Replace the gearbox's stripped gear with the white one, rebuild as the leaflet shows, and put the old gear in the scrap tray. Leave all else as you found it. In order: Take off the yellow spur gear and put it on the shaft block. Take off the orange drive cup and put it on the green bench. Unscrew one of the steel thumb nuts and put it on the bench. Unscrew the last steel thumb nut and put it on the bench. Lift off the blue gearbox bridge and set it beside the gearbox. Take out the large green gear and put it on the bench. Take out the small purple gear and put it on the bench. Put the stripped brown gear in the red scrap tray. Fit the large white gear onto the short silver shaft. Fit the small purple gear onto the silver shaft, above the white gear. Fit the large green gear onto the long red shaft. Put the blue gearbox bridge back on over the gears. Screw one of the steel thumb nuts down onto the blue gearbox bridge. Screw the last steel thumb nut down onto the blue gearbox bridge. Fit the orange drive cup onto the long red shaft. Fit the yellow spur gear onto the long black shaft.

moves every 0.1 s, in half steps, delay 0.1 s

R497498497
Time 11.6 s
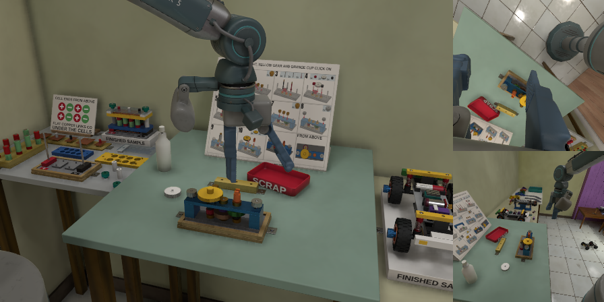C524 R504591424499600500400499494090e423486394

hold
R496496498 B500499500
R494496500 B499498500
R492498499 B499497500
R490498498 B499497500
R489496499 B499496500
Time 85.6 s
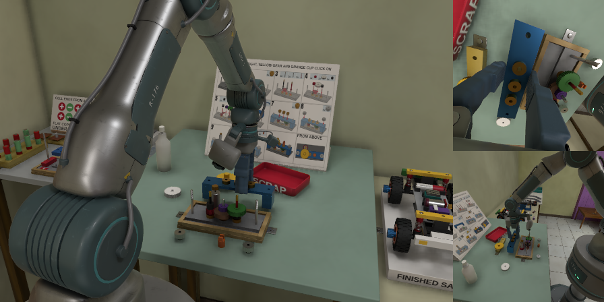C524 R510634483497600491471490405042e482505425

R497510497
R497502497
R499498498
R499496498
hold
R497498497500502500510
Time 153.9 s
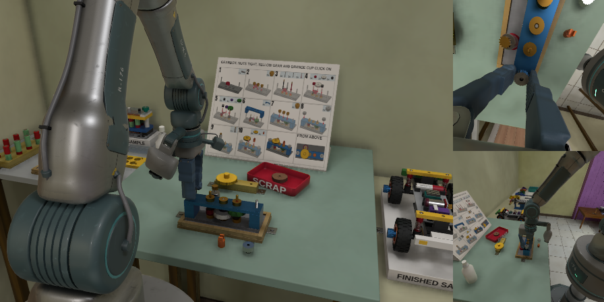C524 R478627468500600500470500405025e463489409

hold
R500496497502500499510
R500496497502500499503
R499496498
R498498501
R495500504
R485502505501494502500
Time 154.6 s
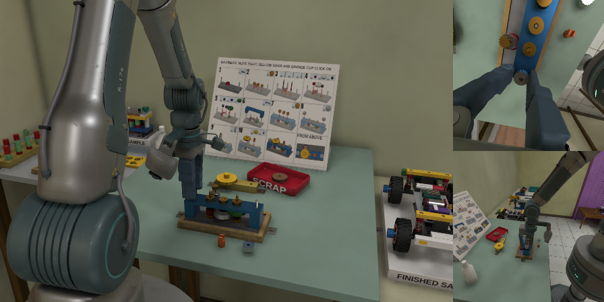C524 R478626468501600500470500405028e463489409

R477500504501490502500
R480500496500492500500
R494498487
R524498482
R544498483
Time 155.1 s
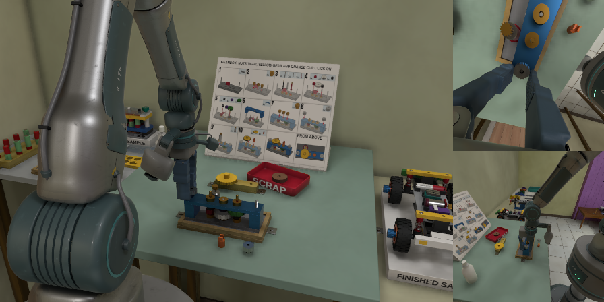C524 R475627468500600500475500403029e463489408

R536498493
R510498505
R475498514
R454498514
R462498501
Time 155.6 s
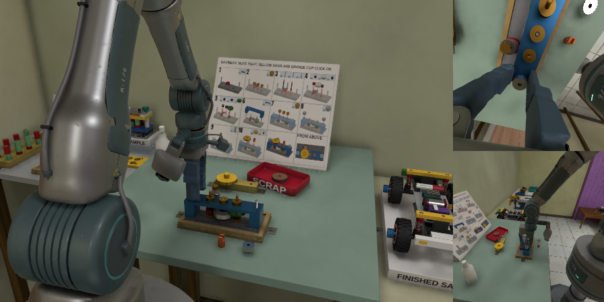C524 R478627468500600500475500403028e463489409

R488498489
R524498479
R545496482
R536498493
R510498505
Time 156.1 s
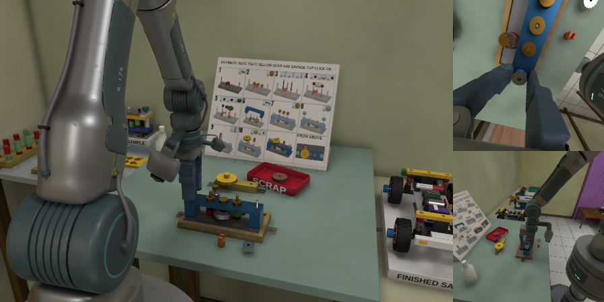C524 R480627467500600500475500403028e465489408

R475498514
R454498514
R462498501
R488498489
R524496482
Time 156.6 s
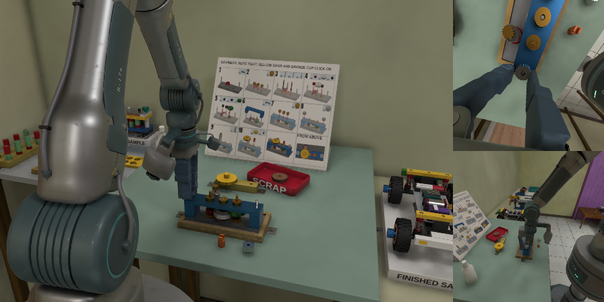C524 R474627469500600500475500403028e462489409

R545496482
R536498493
R510500505
R475498514
R454498514
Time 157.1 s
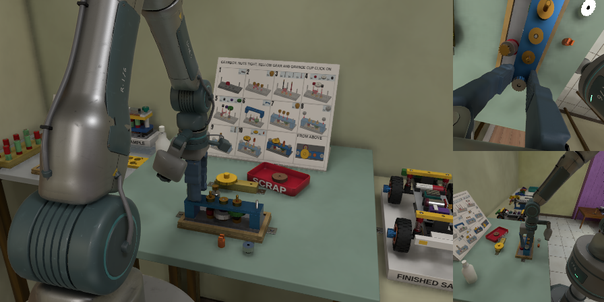C524 R480627468500600500475500403028e464489409

R462498501
R488498489
R523498480
R545496482
R536498493
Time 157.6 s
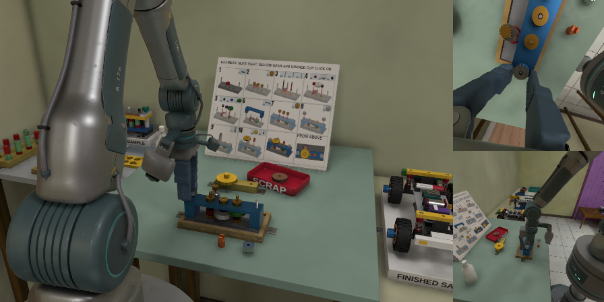C524 R478627467500600500475500403029e464489408

R511498506
R475498514
R454498514
R462498501
R488498489
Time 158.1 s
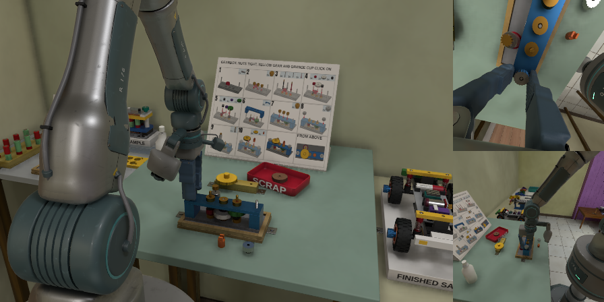C524 R475627469500600500475500403028e462489409

R524496482
R545496482
R536498493
R510498505
R475498514
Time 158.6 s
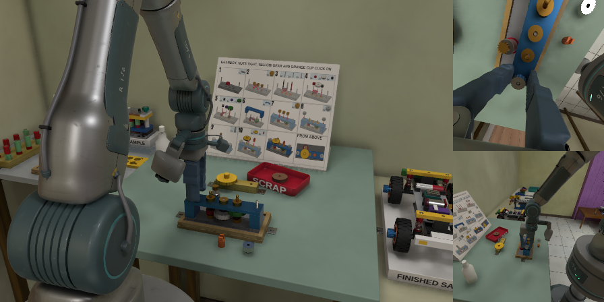C524 R481627467500600500475500403028e465489408

R454498514
R462498501
R488498489
R523498480
R545498482
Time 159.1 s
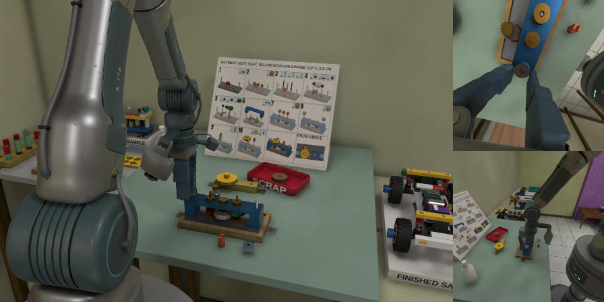C524 R475627468500600500475500403029e463489408

R536498493
R510498505
R475498514
R454498514
R462498501
